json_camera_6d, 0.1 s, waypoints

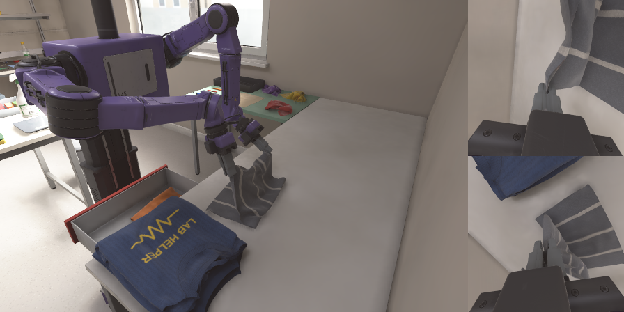R -14 46 809, 28 90 34, -55 -14 82, 10. L 134 -21 1030, 70 71 -6, -51 55 67, 3. Base. Camera 1416, 0 -86 -50
{"right": {"position": [-0.014, 0.046, 0.809], "rotation": [-0.787, 0.413, -0.459, -0.553, -0.139, 0.822], "gripper": 0.010}, "left": {"position": [0.134, -0.021, 1.030], "rotation": [-0.508, 0.434, -0.744, -0.506, 0.548, 0.666], "gripper": 0.003}, "base": [0.000, 0.000, 0.000]}

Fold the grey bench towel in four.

{"right": {"position": [0.004, 0.026, 0.787], "rotation": [-0.804, 0.411, -0.430, -0.529, -0.163, 0.833], "gripper": 0.003}, "left": {"position": [0.148, -0.031, 1.014], "rotation": [-0.508, 0.433, -0.744, -0.531, 0.523, 0.667], "gripper": 0.005}, "base": [0.000, 0.000, 0.001]}
